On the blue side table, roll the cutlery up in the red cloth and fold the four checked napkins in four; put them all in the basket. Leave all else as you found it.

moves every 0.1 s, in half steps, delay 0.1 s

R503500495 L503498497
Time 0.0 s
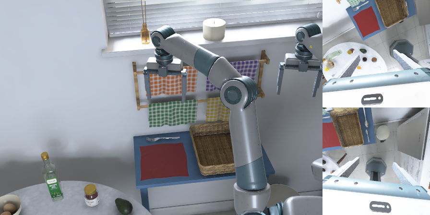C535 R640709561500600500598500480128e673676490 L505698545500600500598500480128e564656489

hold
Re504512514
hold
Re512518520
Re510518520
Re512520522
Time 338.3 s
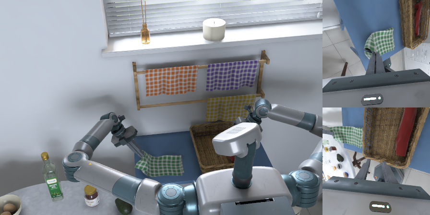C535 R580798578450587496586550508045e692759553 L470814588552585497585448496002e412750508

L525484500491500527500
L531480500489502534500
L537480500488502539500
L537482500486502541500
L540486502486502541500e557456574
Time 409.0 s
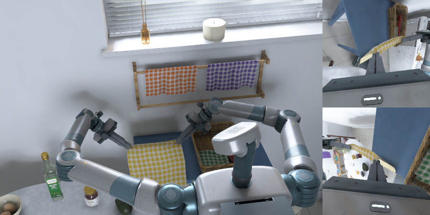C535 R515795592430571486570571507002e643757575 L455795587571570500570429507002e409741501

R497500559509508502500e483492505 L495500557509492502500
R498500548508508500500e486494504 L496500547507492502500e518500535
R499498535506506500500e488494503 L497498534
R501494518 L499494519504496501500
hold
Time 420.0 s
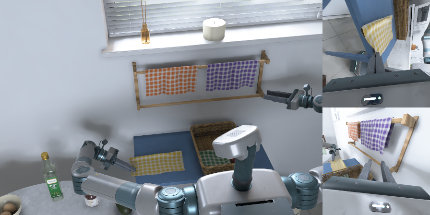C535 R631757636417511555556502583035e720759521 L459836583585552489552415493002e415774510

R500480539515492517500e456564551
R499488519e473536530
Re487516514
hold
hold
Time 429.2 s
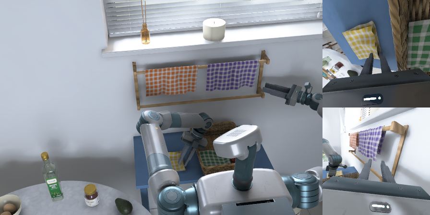C535 R632753645414496550550500586035e712771530 L521833590458587476590543496022e483742562

L513446503503500479500e468472488
L507432504503500481503e469460486
L491428506503500479500
L471436508502500477504
L444446509501500473500
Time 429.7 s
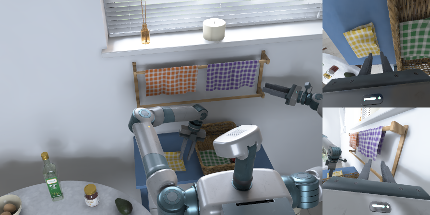C535 R632753645414496550550500586035e712771530 L524822591473594479596527497029e475735558

L426456512503498472503
L420470511508496475500
L422484511513494480503
L427496507519492485500
L430506509524488487503e415506444
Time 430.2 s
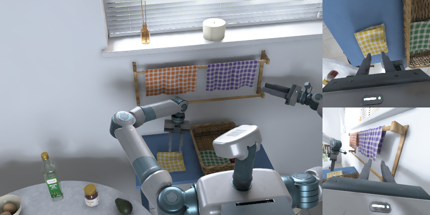C535 R631753645414496550550500586035e712771530 L509814594492598483600508500039e450734547

L430516509526486489500e418510443
L431522506526486489500e422514442
L451518503
L473510501509496495500
L494502500
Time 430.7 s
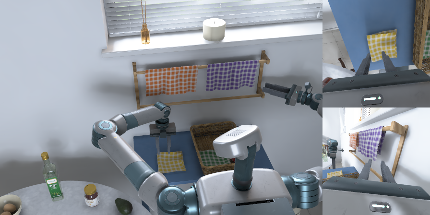C535 R631753645414496550550500586035e712771530 L496817595500600499600500509042e436735537

hold
hold
hold
hold
L493510498504500501500
L487522499511500501500
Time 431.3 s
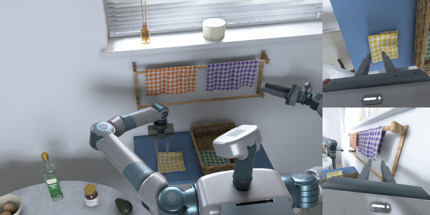C535 R631753645414496550550500586035e712771530 L495817596500600500600500509042e435736536

L480538501517498502500
L475546500521498503500
L477548500523498502500
L484546500521500503500
L491542498515500502500
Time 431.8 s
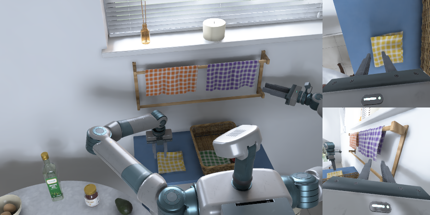C535 R631753645414496550550500586035e712771530 L492825596499599511600500510042e431739533

L498540499
L499536498
L499534498502500499500e503514505
L498524499
L498516499
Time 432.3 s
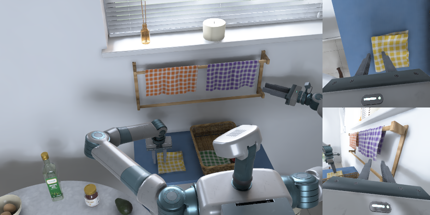C535 R632753645414496550550500586035e712771530 L491834596498598517600500510042e429744532

L499506498
hold
hold
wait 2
L499502498
L499506498498500499500
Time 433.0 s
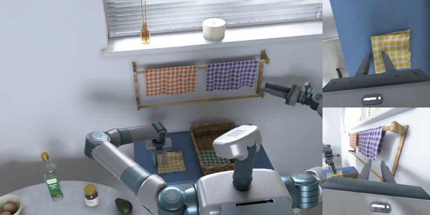C535 R632753645414496550550500586035e712771530 L491836596498598518600500510042e429744532

L499508498
L499506498
L499506498
hold
hold
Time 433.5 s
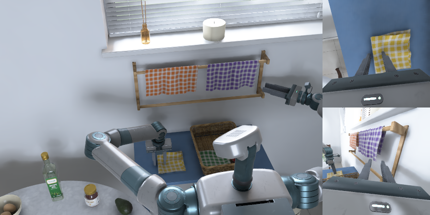C535 R632753645414496550550500586035e712771530 L491837596499599517600499510042e430745532

L499504498500500500494
L501504498
L503504497501500502489
L505504497
L506504498501500502493
L508504498
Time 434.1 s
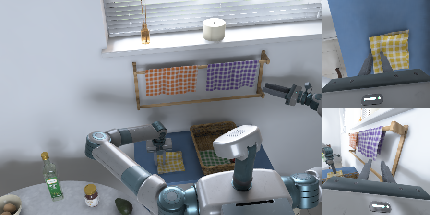C535 R632753645414496550550500586035e712771530 L492837596499599517600500509024e430745533

L508504498500500500493
L510504497
L508504498500500500493
L510502497
L508504498500500500493
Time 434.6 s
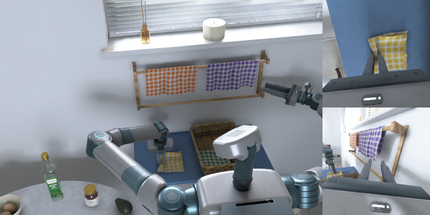C535 R631753645414496550550500586035e712771530 L493837597498598517600500510013e431745533

L510504497500500500494
L510504497500500500494
L510504497500500500494
L508504498500500500494
L506504498
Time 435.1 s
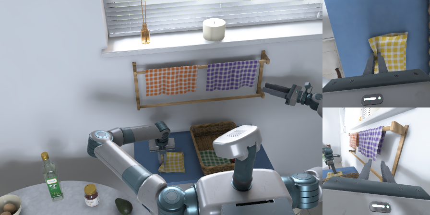C535 R632753645414496550550500586035e712771530 L495836597498598517600500510012e432745535

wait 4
L501502498
L501500498
L501496498
L501490498499500498500
L504474499
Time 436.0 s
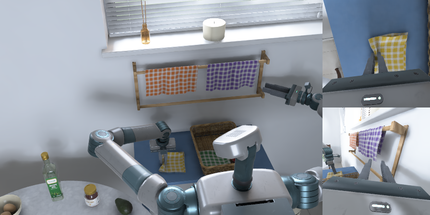C535 R632753645414496550550500586035e712771530 L496836597498598517600500510012e433745535

L507458502
L514444507
L517438510
L521434515
L521436517e523464515
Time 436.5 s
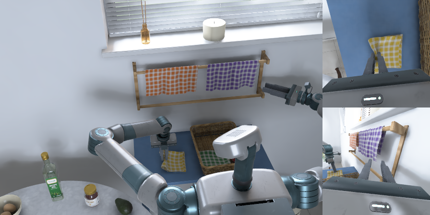C535 R632753645414496550550500586035e712771530 L498827598499599517600499510011e434740536

L524436520
L525438522
L526440526
L526442528
L525442533
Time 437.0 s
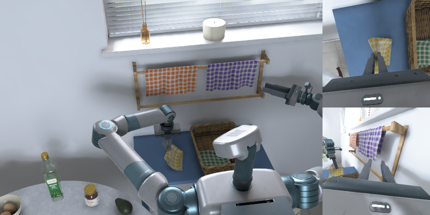C535 R632753645414496550550500586035e712771530 L504814603499599517600499510011e440733539

L526444534
L527444538
L527448540
L528448544e549474526
L527450545
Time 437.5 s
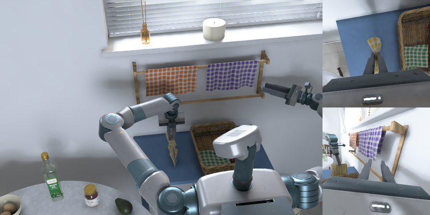C535 R632753645414496550550500586035e712771530 L509804610499599517600499510011e446729543

L523458539
L518470528
L509482516
hold
hold
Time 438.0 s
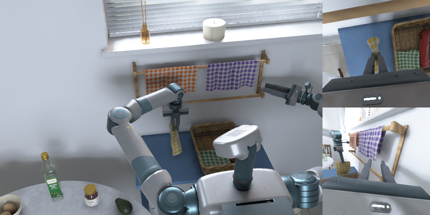C535 R632753645414496550550500586035e712771530 L514796618499599517600500510011e454725547

hold
hold
hold
hold
hold
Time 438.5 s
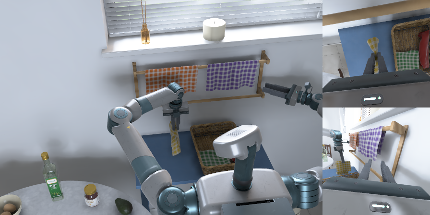C535 R632753645414496550550500586035e712771530 L514796619499599517600499510011e454725547

hold
hold
hold
hold
hold
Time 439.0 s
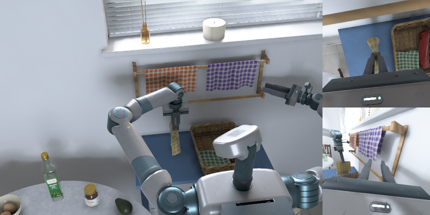C535 R632753645414496550550500586035e712771530 L514796619499599517600499510011e454725547

hold
hold
hold
hold
hold
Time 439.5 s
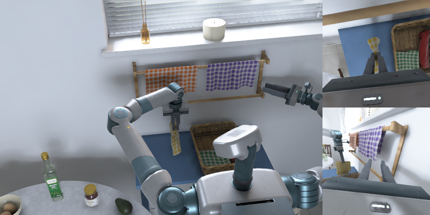C535 R632753645414496550550500586035e712771530 L514796619499599517600499510011e454725547

hold
hold
hold
hold
hold
L512496507501500502500
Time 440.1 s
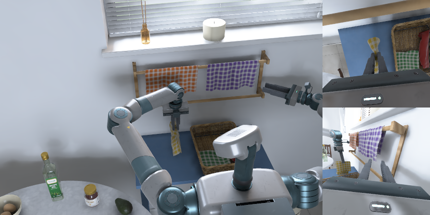C535 R632753645414496550550500586035e712771530 L514796619499599517600499510011e454725547

L527496516503500505500
L549496526504500507500
L562496531506500509500
L570498531505500511500
L574502528506500513500e595496538
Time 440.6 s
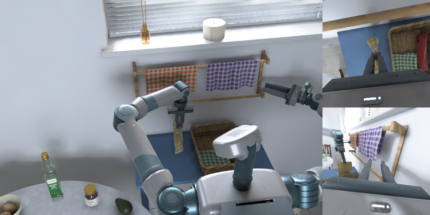C535 R632753645414496550551500586035e712771530 L522795623495598519599503510011e465725552

L574512521502500514500e601502537
L575520517502500514500e605506536
L574526513500500515500e604516532
L571530510500500515500e603520528
L570532506499500513500e597524523
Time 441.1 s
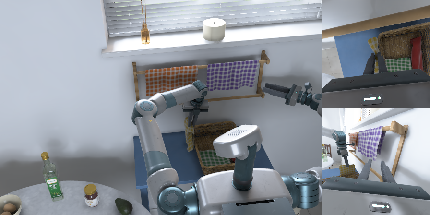C535 R632753645414496550550500586035e712771530 L537798628486597520599513510011e482725558

L568532505499500511500e594524518
L566534505501500510500
L563536504501500510500
L561540504500502508500
L559542503
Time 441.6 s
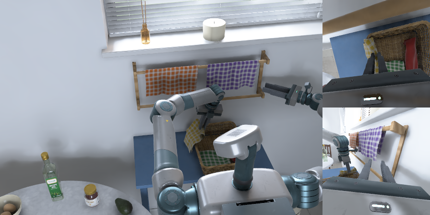C535 R632753645414496550550500586035e712771530 L551806629477596519597521510012e501729562

L557546503501500502500
L554548502501500502500
L551546503501500504500
L544546503500500508500
L540544502501500510500
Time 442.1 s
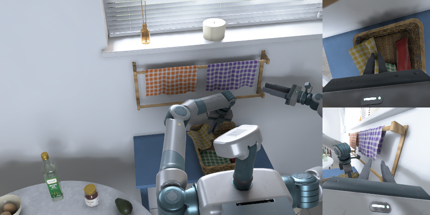C535 R632753645414496550550500586035e712771530 L564817631474595518596525509012e519739563

L537544500501500510500
L534542501500500508500
L529542500500500508500
L525540500
L522536498502500506500
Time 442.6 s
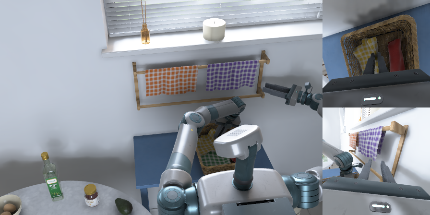C535 R632753645414496550550500586035e712771530 L572826631468593517595531509012e532747562

L516528498501502504500
L510518497501502504500
L501510498
hold
hold
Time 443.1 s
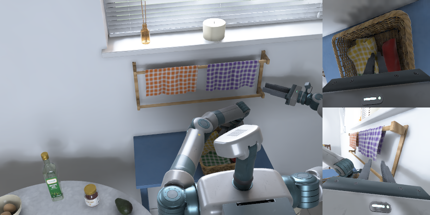C535 R632753645414496550550500586035e712771530 L575832632465592518594534509012e540753559

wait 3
L499496496
hold
hold
Re495504505 L500492494501500496500e500492500
L503488489502500491500
L507484488503500489500
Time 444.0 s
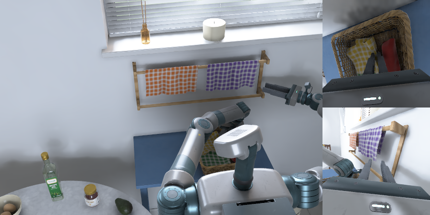C535 R632753645414496550550500586035e712771530 L576831631466592519594533509012e538751560

L510484485503498487500
L512484484503498487500
L514484484501500489500
L514486484501500489500
L514488484500500492500
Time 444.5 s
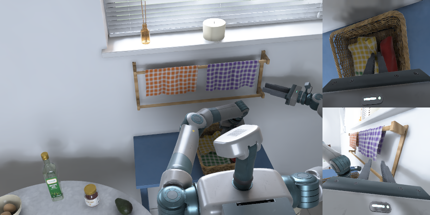C535 R632753645414496550550500586035e712771530 L578829629473594520596525510012e532747561

L509492487
L506496490
L498502494501500502500
L493506496499500504500
L485512498500500508500
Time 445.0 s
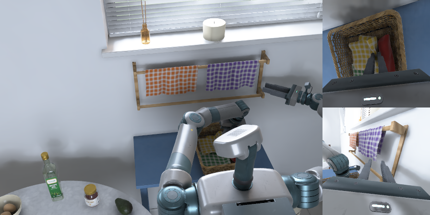C535 R632753645414496550550500586035e712771530 L580828627475595520597523510012e531746562

L481516499500500508500
L485512498500500508500
hold
L495500497
hold
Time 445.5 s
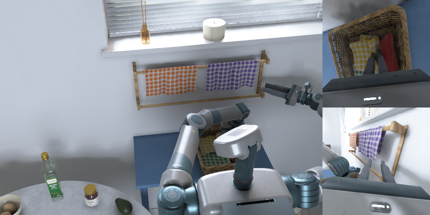C535 R632753645414496550550500586035e712771530 L578831627471594519595528510012e532748561

hold
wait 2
L495498497499500498510
L493496498499500498512
L491494498
L493492498501500498503
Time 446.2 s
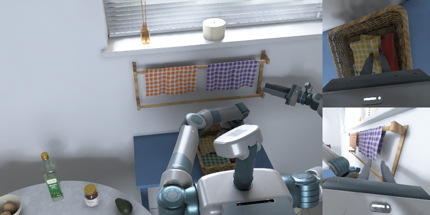C535 R632753645414496550550500586035e712771530 L577831627471594519596527510024e531748562

L499488498
L505480497503500495500
L511470495500500494500
L511462493501500489500
L506452490501500487500e476468502
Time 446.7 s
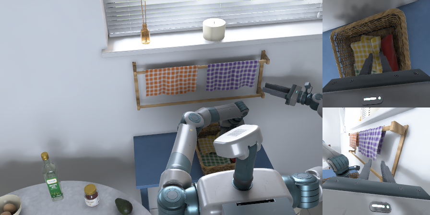C535 R632753645414496550550500586035e712771530 L578826627475595520597524510027e529745562

L497446488500500485503e459462503
L486438485500500484500e445456504
L480436479499502482500
L474434474499506482500
L471438470498510484500
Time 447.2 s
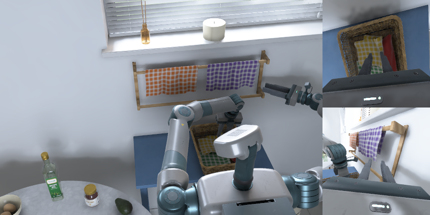C535 R632753645414496550550500586035e712771530 L576815624486597521599512509030e515735563

L468442465498516486500
L464446460497520490503
L458448453499524490500
L453450448499524490500e409468485
L449452441499524490500
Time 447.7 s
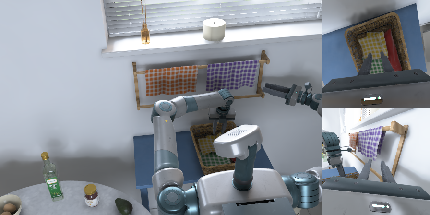C535 R632753645414496550550500586035e712771530 L569803616497598521600504494033e495728561

L449454441497522490500
L463468454498516494500
L479484475
hold
hold
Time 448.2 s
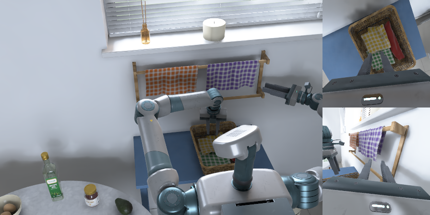C535 R632753645414496550550500586035e712771530 L562797608504598521599500484033e482724558

hold
hold
hold
L509504510498496501503
L523514523498492501506
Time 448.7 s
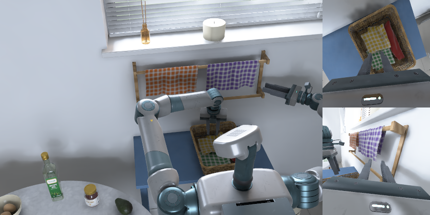C535 R631753645414496550550500586035e712771530 L562798609504598521599500484036e483724558

L541528539498486501500
L552536548498480501500
L553542550498478499500
L550544549498476499505
L543546542498476499500
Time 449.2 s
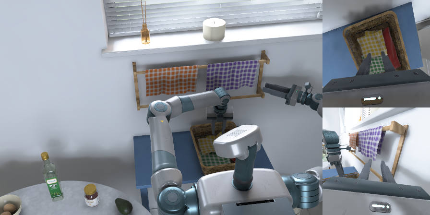C535 R632753645414496550550500586035e712771530 L572805618501598518600500498044e498731562

L539548537498478501500e581540509
L531550531500482500500e573540509
L528552526e562538506
L522554521
L517556518502498499503
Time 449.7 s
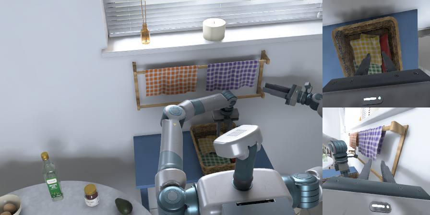C535 R632753645414496550550500586035e712771530 L579816625498599516600500509044e512739564

L512552513
L506548509
L501540504
L498534501
L498524499
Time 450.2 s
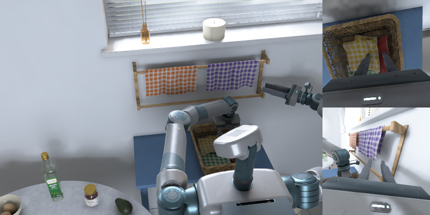C535 R632753645414496550550500586035e712771530 L581826628499599517600500510047e515745564

L498516499500500500492
L495508497
L491504496500500500485
L488502495
L486502495500500500493
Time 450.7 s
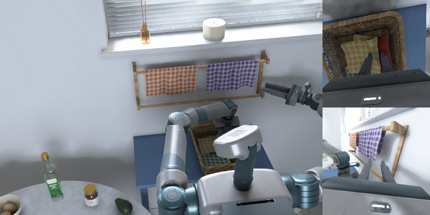C535 R632753645414496550550500586035e712771530 L580829628498599517600500510032e515748564

L489502497
L489504497500500500494
L489506497
L489508497500500500494
L489508497
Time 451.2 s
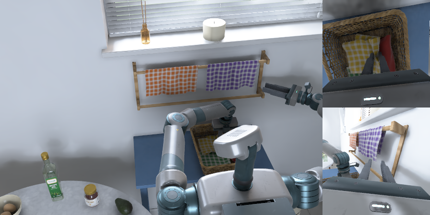C535 R632753645414496550550500586035e712771530 L578831627498599517600500510013e513748564

L491508496500500500494
L491506496500500500494
L493506498
hold
hold
